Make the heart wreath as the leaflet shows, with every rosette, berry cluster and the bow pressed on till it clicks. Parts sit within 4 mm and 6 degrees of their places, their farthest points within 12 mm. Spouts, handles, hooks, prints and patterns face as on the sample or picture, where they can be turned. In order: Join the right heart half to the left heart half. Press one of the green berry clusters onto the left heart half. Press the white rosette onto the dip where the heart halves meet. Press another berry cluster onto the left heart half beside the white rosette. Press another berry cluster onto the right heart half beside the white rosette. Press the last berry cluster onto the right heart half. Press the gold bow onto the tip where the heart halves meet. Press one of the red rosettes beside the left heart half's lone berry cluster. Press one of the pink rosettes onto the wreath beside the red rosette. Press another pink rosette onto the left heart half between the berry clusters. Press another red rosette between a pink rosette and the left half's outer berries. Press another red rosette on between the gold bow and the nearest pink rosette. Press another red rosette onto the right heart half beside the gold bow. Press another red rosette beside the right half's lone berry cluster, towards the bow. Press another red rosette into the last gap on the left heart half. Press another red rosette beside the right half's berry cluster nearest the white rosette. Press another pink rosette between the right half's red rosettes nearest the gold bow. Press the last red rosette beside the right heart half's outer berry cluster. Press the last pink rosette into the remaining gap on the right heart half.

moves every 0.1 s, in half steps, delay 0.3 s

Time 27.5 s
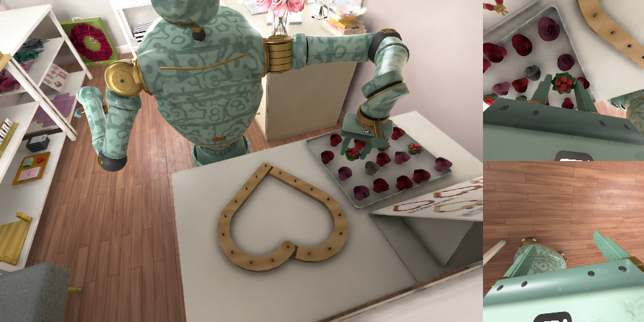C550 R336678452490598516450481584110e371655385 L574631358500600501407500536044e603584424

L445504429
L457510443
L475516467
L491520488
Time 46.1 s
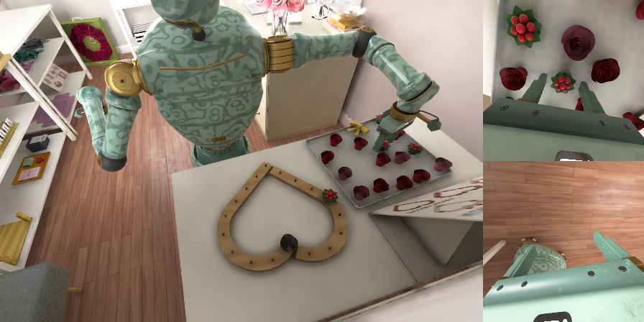C550 R336678452490598516450481584110e371655384 L613650382500600500415500447063e601594454

hold
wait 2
L500486500
L500468500
L498442499
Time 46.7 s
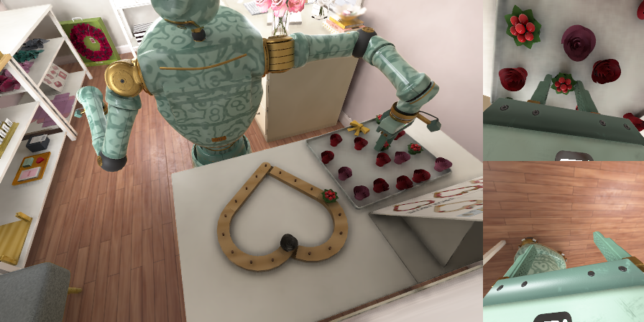C550 R336678452490598516450481585110e371655384 L613650382500600500415500447045e601594454

L494422491
L471428468
L449448443502498501500
L436472423
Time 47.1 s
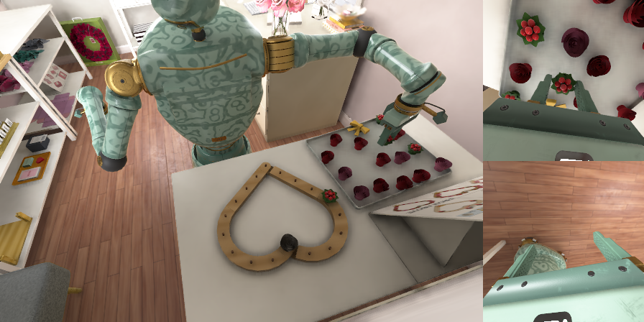C550 R336678452490598516450481585110e371655384 L613641382500600499415500447045e601594453

L430490416500498500500
L426498417
L426500417498498500500e500468416
L428500417498498500500e490468412
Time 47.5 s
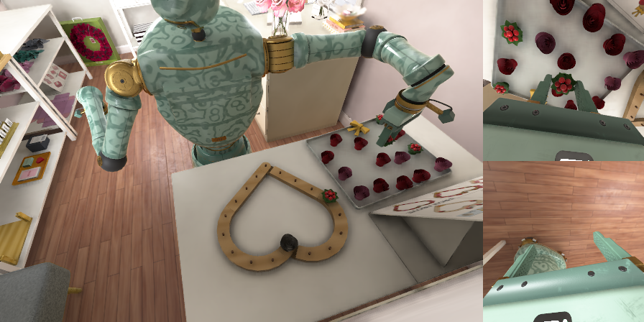C550 R336678452490598516450481584110e371655384 L602631368500600501416500446045e603589442

L428498417
L426500417498498500500
L427500415
L427500413498498500500
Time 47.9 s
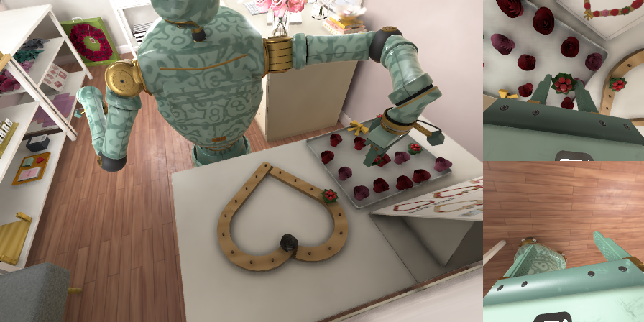C550 R336678452490598516450481585110e371655384 L585631350500600501417501445045e603583423

L427500415
L427498415498498500500
L427498415
L427500415498498499500
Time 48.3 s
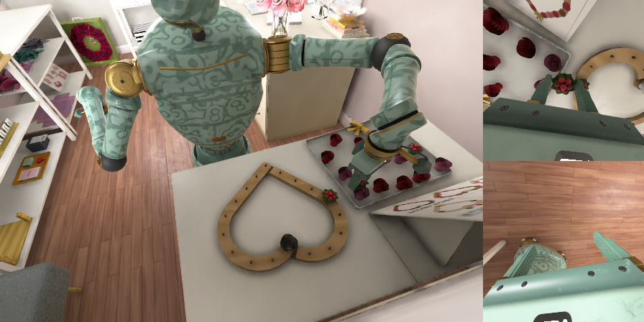C550 R336678452490598516450481584110e371655384 L569632331500600501417500444045e596578401

L429498414498498499500
L429498414
L430498416496498501500
L436502425
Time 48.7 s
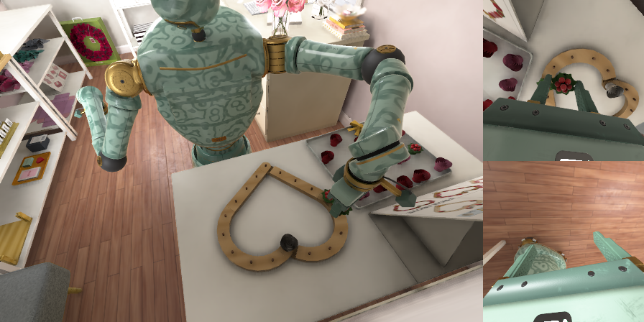C550 R336678452490598516450481584110e371655384 L552631313500600501418501442045e583577382

L450506438498498499500
L472512462
L490518486
L501512498
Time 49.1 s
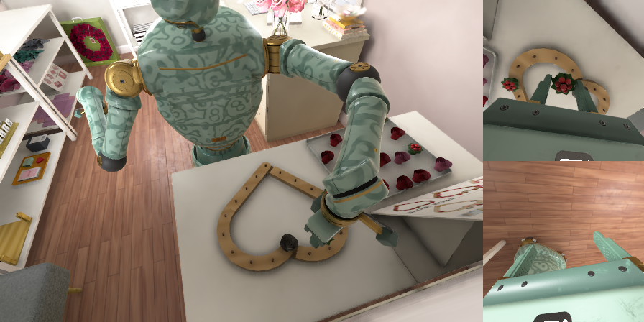C550 R336678452490598516450481584110e371655384 L537632296499600501419500441045e563578366

L502504500
L500500500
hold
hold
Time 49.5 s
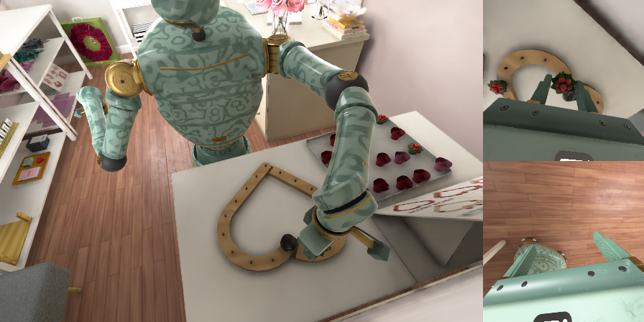C550 R336678452490598516450481584110e371655384 L534635293500600500419500441045e556580362

L497508505
L494518508
L494526508
L497528505
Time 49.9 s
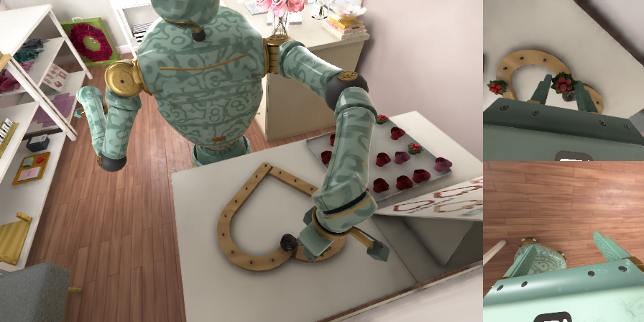C550 R336678452490598516450481585110e371655384 L534635293500600500419500441045e556580362

L497528503
L499526502
L500520502
L500518502
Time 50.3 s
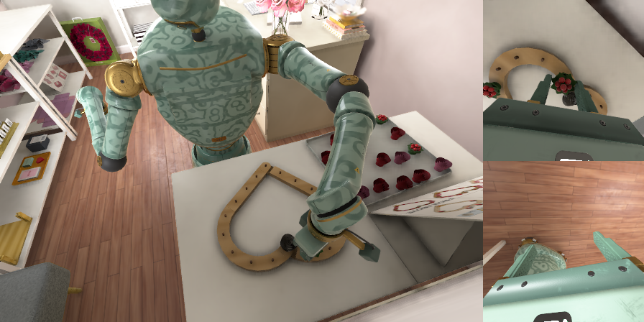C550 R336678452490598516450481584110e371655384 L533641294500600500419500441045e557583362

L500520500
L500522500
L500518500
hold
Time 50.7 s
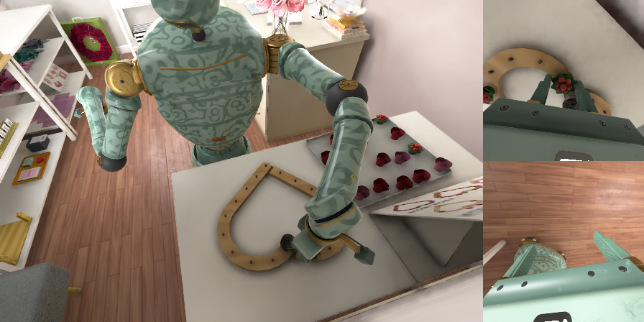C550 R336678452490598516450481585110e371655384 L533645294500600500419500441045e558586362

hold
L499504502500500500513
L499498502500500500517
hold
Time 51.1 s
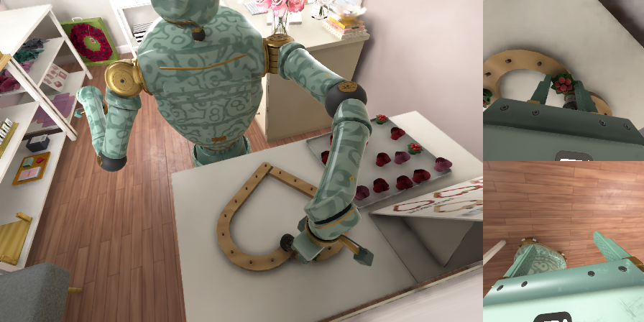C550 R336678452490598516450481585110e371655384 L533647294500600500419500441045e558587362

L500492500
L500484500
L502470501500502500500
L508446508500506500500e508464506
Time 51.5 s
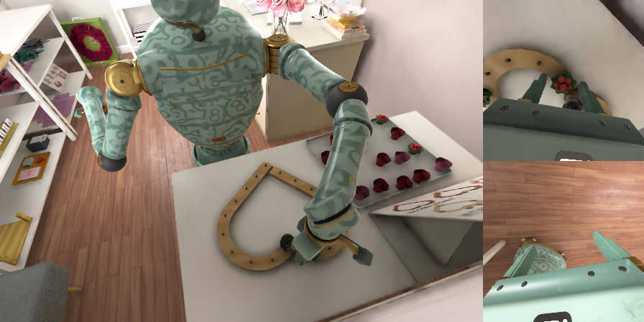C550 R336678452490598516450481585110e371655384 L533648294500600500419500441062e558587362

L518432516500510500500
L546448538500514500500
L572476558502518500500
L585492568502520500500
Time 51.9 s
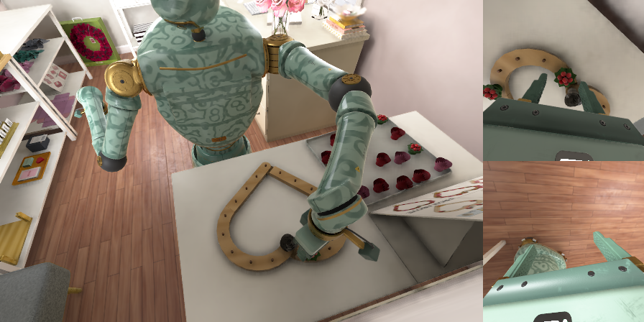C550 R336678452490598516450481585110e371655384 L534639295500600499418500443062e559583363

L586498571500520502500
L586500571500520502500
L586500571502520500500
L585502570502520500500
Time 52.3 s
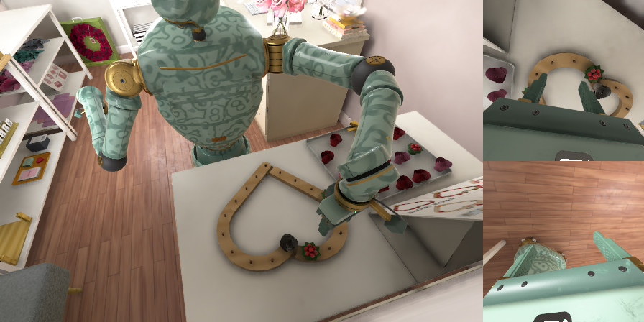C550 R336678452490598516450481584110e371655384 L548634305500600499411500454062e574579373

L585502570502520500500
L586500571502518500500
L586500571502518500500
L585500570502520501500
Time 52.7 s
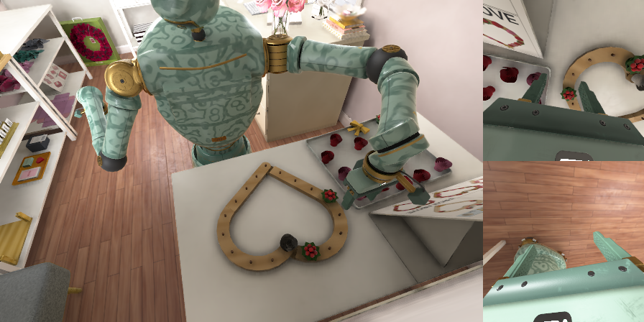C550 R336678452490598516450481585110e371655384 L569634322500600499405500469062e590581390

L585500570502520501500
L583500568500520500500
L583500570500520500500
L585498570500520500500
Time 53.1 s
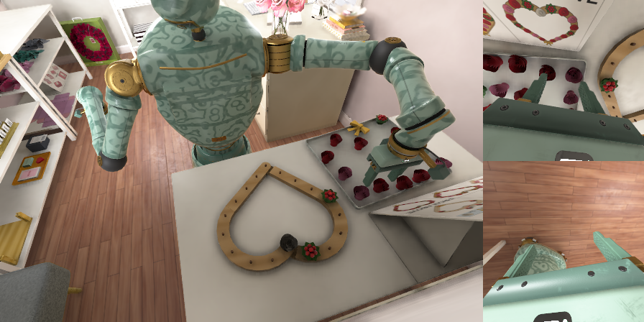C550 R336678452490598516450481585110e371655384 L588634337499600500401499484062e599584407

L585500568502518500500
L583500568502518500500
L583500568500520498500
L585500568500520498500
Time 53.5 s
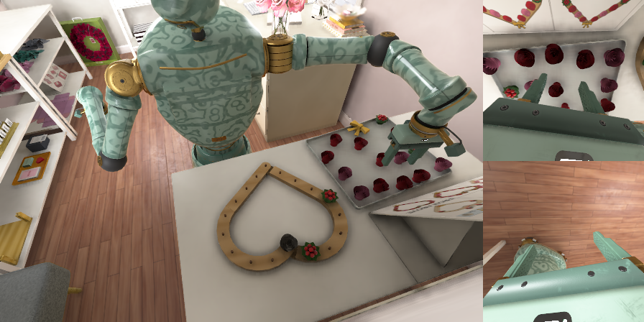C550 R336678452490598516450481585110e371655384 L607634352499600499400499499062e603586423

L582504566500518500500
L570516559500516500500
L557524548500514498500
L539522532501510498500
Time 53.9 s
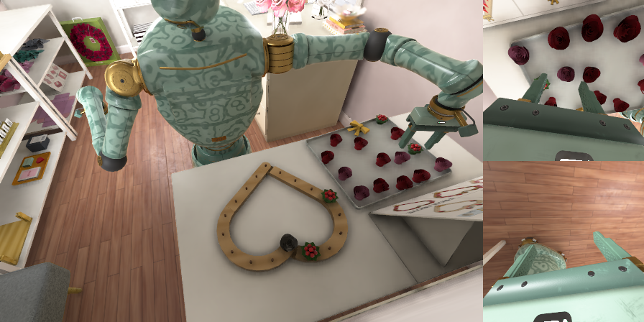C550 R336678452490598516450481585110e371655384 L626634367500600500401500514062e604588435

L521516518502506500500
L508508508
hold
hold
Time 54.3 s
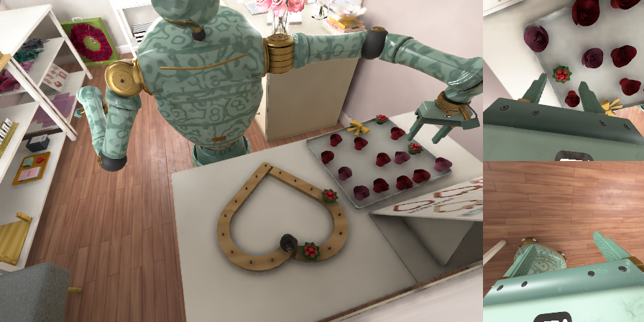C550 R336678452490598516450481585110e371655384 L637639376500600500403500523062e603589440

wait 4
L500500498
hold
hold
hold
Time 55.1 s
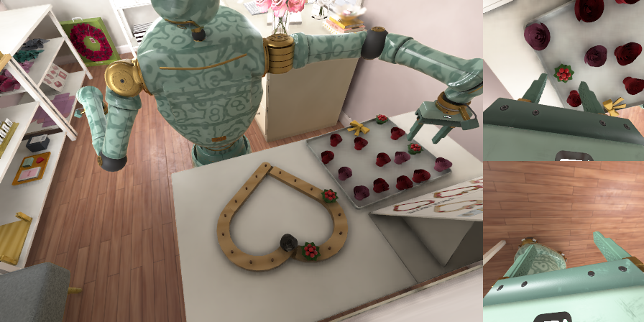C550 R336678452490598516450481584110e371655384 L638639377500600500403500524062e603589441

L498520500
L496540499
L498544500
L500538502
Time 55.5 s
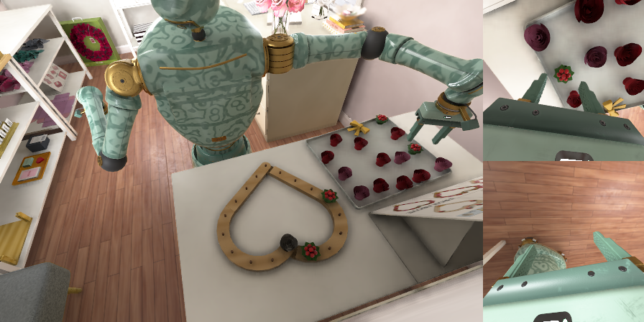C550 R336678452490598516450481585110e371655385 L637640376500600500403500524062e603589440

L500524502498500499500
L498514500498500499471
hold
L500498500
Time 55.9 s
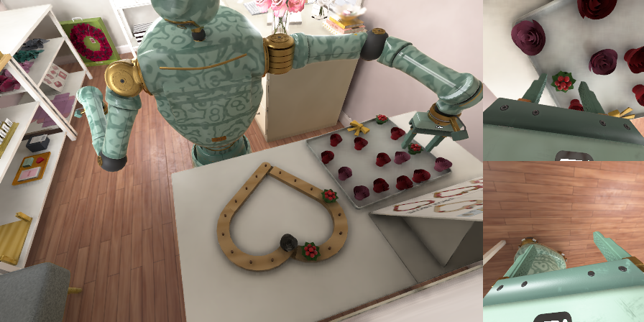C550 R336678452490598516450481584110e371655384 L637649376500600500403500524062e603590440

hold
hold
hold
hold
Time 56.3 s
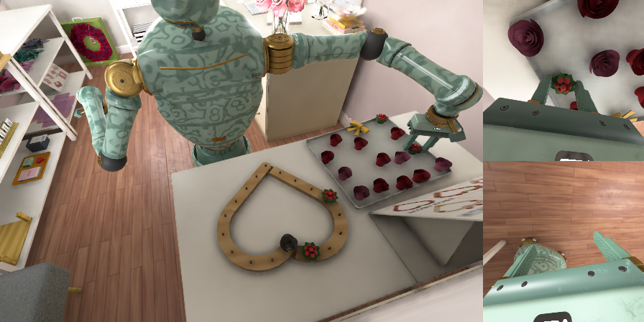C550 R336678452490598516450481585110e371655384 L637650376500600499403500524044e603590441

L500500502
L500496502
L500484502
L500468500
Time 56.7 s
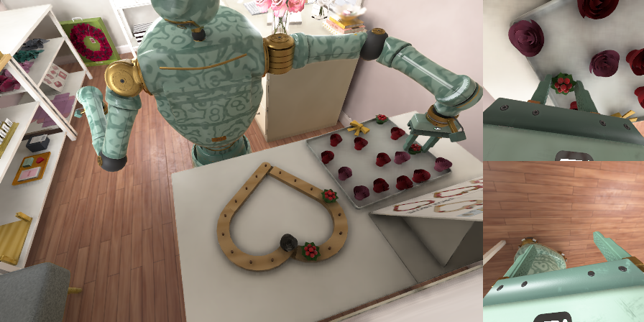C550 R336678452490598516450481584110e371655385 L637650376500600499403500524044e603590441

L498440499
L488422493
L463430474500502500500
L435448454502504501500
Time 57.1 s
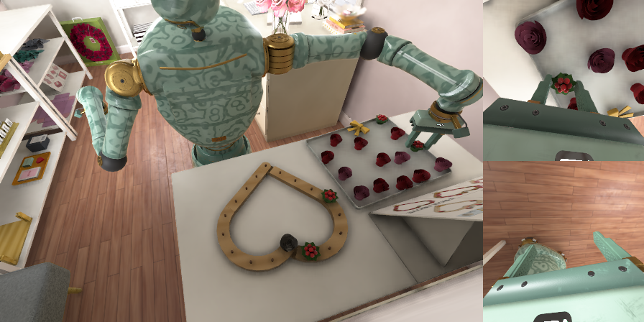C550 R336678452490598516450481584110e371655385 L637647376500600499403501524044e603590441

L418474442502504501500
L410492438e503492464
L408500438500504500500e503488460
L408498438
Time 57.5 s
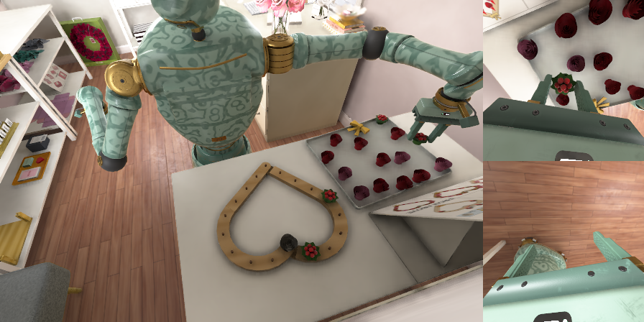C550 R336678452490598516450481585110e371655385 L627631369500600500403500525044e604589438

L408500436499502502500
L408500436499502502500
L408498438500504500500
L408498438500504500500
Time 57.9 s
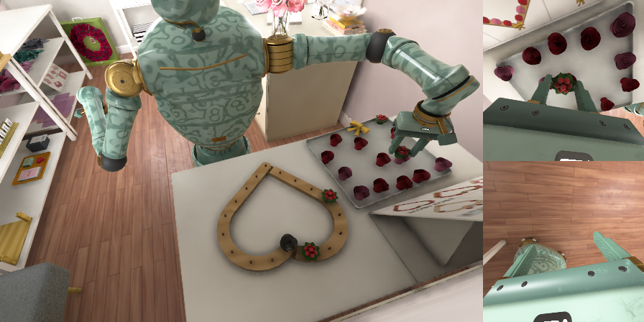C550 R336678452490598516450481584110e371655384 L607631356501600500404501527044e604587429

L408500438
L410500438498502500500
L410500438498504500500
L408498438
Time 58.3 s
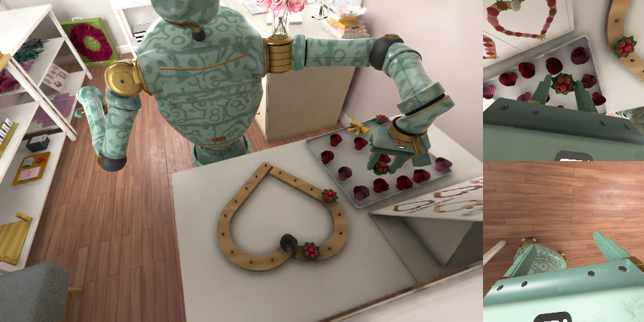C550 R336678452490598516450481585110e371655384 L589631344501600500404501529044e601585415

L408498438500504500500
L410498438
L410500438498502500500
L410498438498504500500
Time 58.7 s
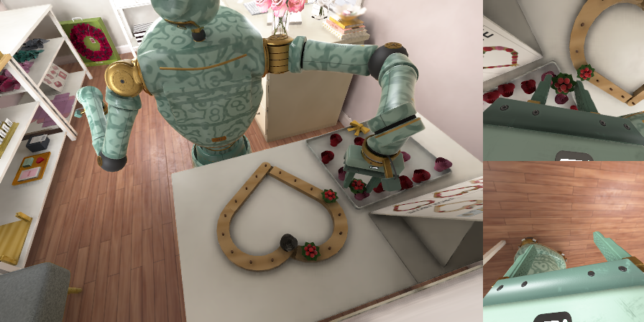C550 R336678452490598516450481584110e371655384 L566631328500600500405500531044e594583397

L410498438
L410500438498502500500
L410500438498502500500
L410498438498504500500
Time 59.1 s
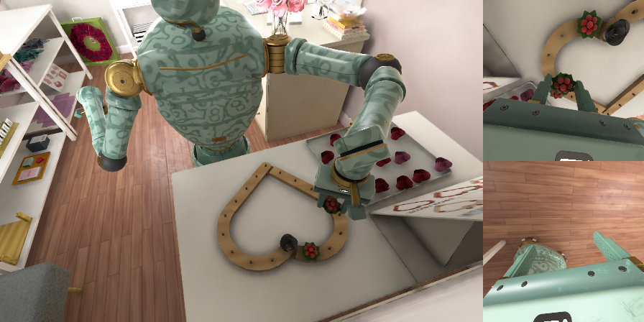C550 R336678452490598516450481584110e371655384 L545631314500600501406500534044e582581380

L410498436
L412498437498502499500
L422500445496504499500
L440506457
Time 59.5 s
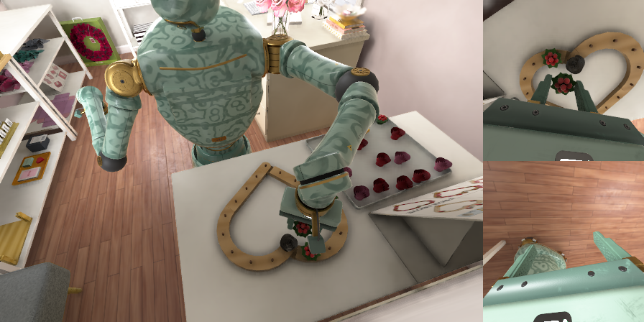C550 R336678452490598516450481584110e371655384 L528631303500600501407500536044e563581365

L467514475
L489518490
L501512498
hold
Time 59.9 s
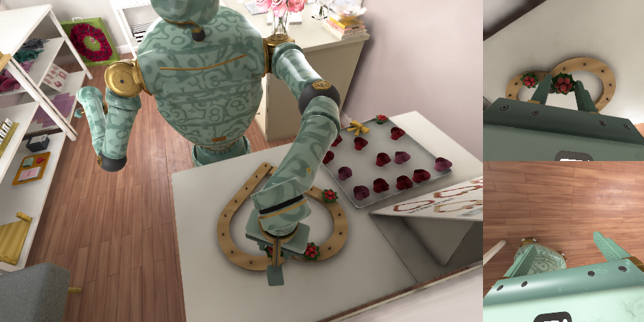C550 R336678452490598516450481584110e371655384 L509633290500600500407500537044e540582357

hold
hold
hold
hold
hold
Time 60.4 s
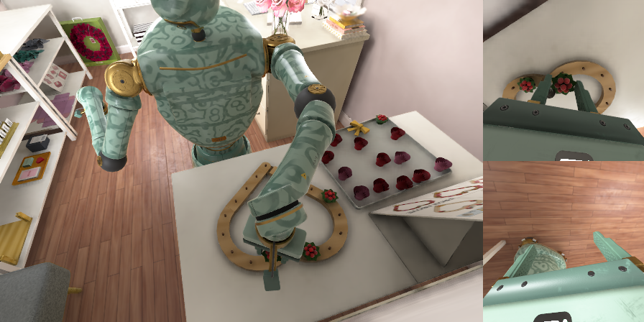C550 R336678452490598516450481585110e371655384 L509635290500600499407501537044e538584356

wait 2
L503508505502500500500
L506518509502500501500
L504526509e515506502
L503530505
L501528504
L500526502
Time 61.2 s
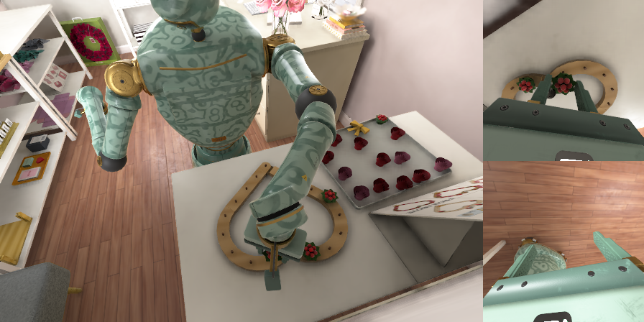C550 R336678452490598516450481585110e371655384 L509637290500600500407500538044e539585357

L500522500
L500518500
L499520502
L500522502
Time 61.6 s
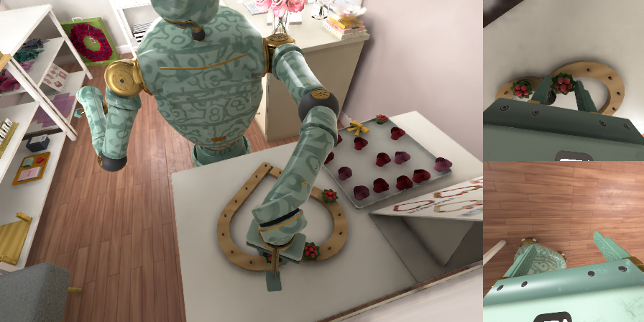C550 R336678452490598516450481584110e371655385 L510643291500600500407500537044e540588357

L500516500
hold
hold
hold
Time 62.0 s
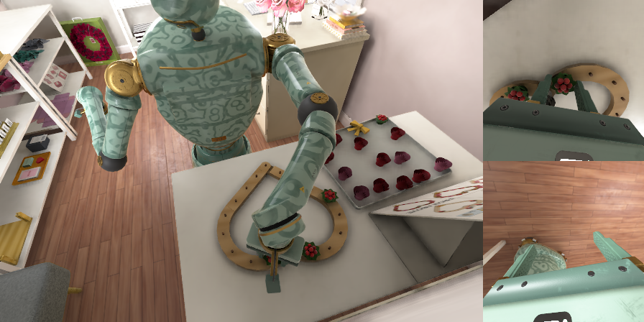C550 R336678452490598516450481585110e371655385 L510647291500600500407500537045e540590357

L502504501500500500514
L502500501500500500518
L500496500
L498492500
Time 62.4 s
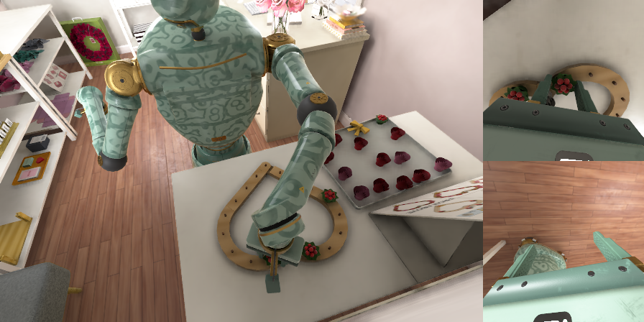C550 R336678452490598516450481584110e372655385 L510647291500600500407500537044e540590357

L498486500
L500476500
L500466502
L500464502
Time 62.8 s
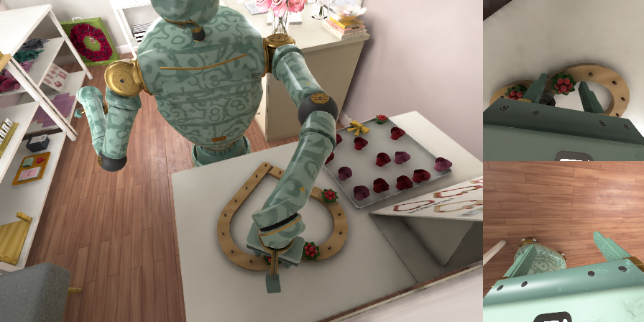C550 R336678452490598516450481585110e371655385 L510647291500600500407500538062e541590357

L500478500
L500492500
hold
hold
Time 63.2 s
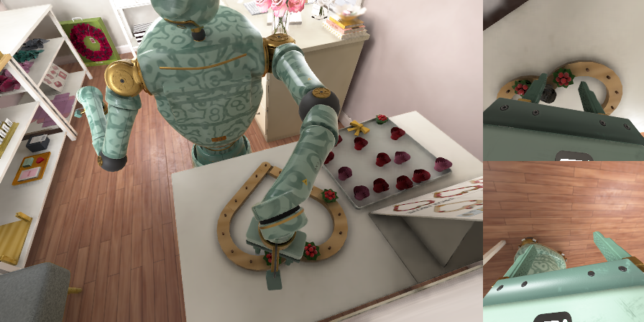C550 R336678452490598516450481585110e371655385 L510640291500600500407500537062e541587357

L500500502500500500460
L500500502500500500460
L500500502500500500460
L500498500500500500485
hold
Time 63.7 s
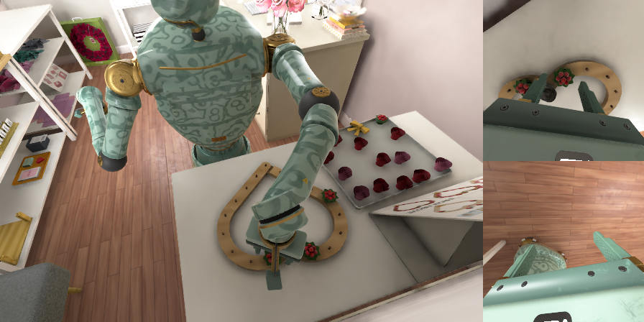C550 R336678452490598516450481584110e371655385 L510640291500600500407500538049e541586357

L500502502
L500506502
L500510500
L498512500
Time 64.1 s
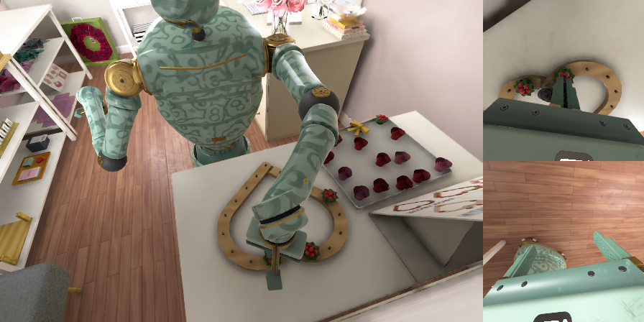C550 R336678452490598516450481584110e371655385 L510640291500600500407500538003e540586357

L500514502
L500522502
L500528502
L500534502
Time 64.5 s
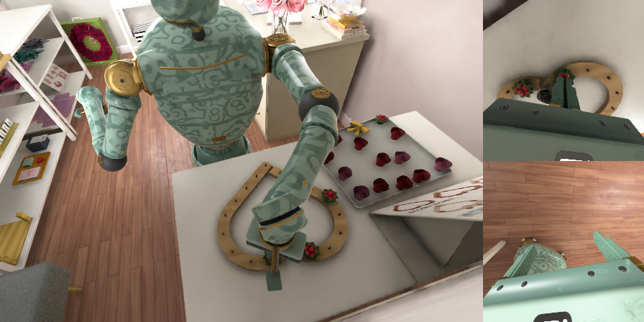C550 R336678452490598516450481585110e371655385 L510641291500600500407500537003e540587357

hold
hold
L500516502
L500500502
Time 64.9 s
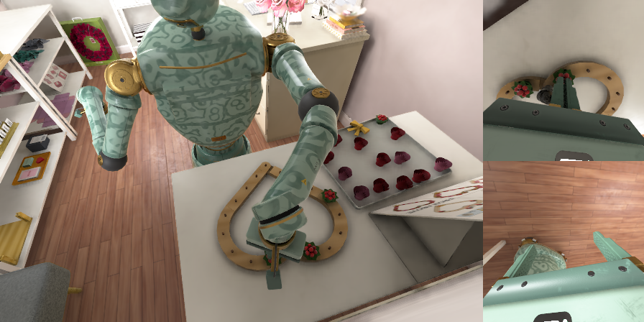C550 R336678452490598516450481585110e372655385 L510642291500600499407500537003e541587357

L500486502
L503472505500500500540
L518460522500500500540
L537462542500500500540
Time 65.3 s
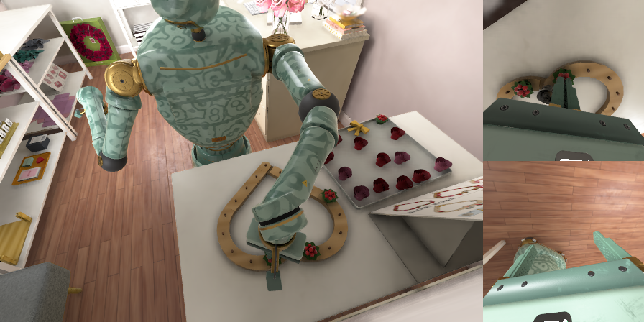C550 R336678452490598516450481584110e371655385 L510642291500600500407500538003e541587357

L559476562500500500518e597472536
L568492576
L572498581
L574498583
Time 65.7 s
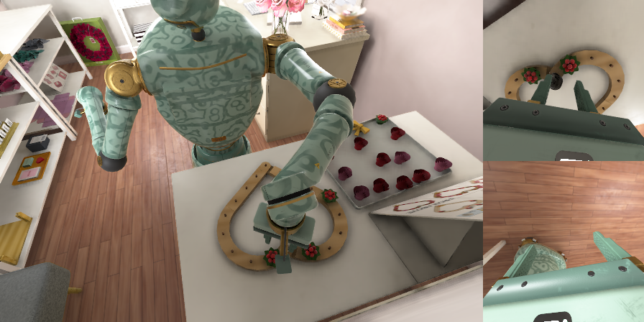C550 R336678452490598516450481585110e371655385 L514635296500600500407500538044e549583359

L574500583
L574500581
L572500581
L572500583
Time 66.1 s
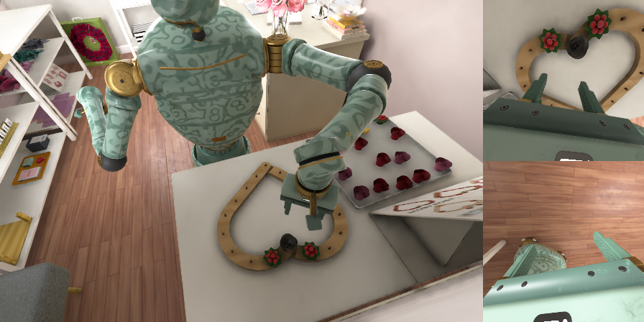C550 R336678452490598516450481585110e371655385 L531633314500600499407501538062e572580371

L574500583
L574500581504498501500
L572500581
L572500581502500500500
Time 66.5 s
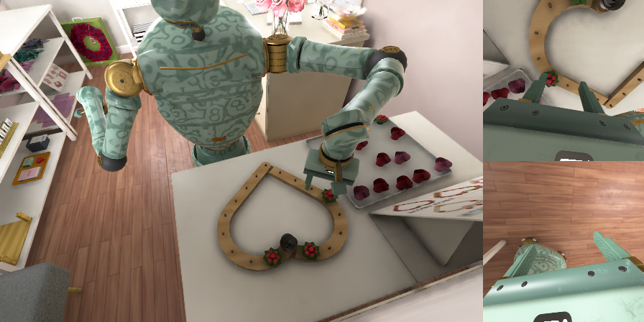C550 R336678452490598516450481585110e371655385 L547634332500600499407501538062e589581388

L574498581
L574498581
L572500581
L572500581
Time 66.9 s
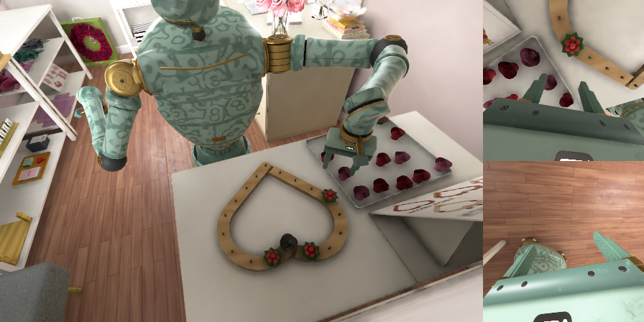C550 R336678452490598516450481585110e371655385 L563634349500600499407500537062e599583409

L574500581
L574500581
L572500581
L572500581
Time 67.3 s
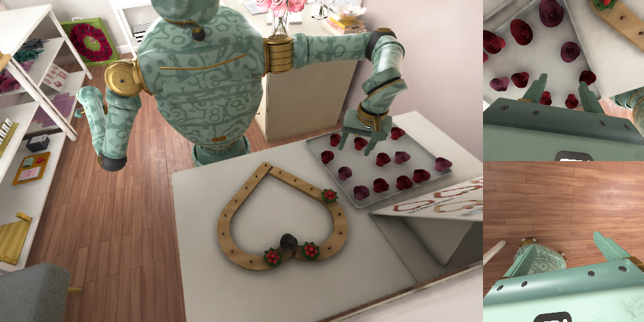C550 R336678452490598516450481585110e371655385 L579634366500600499407500537062e604587431

L574500581e479524583
L574500581e476526576
L574500581500500502500e473524566
L574500581e472518561
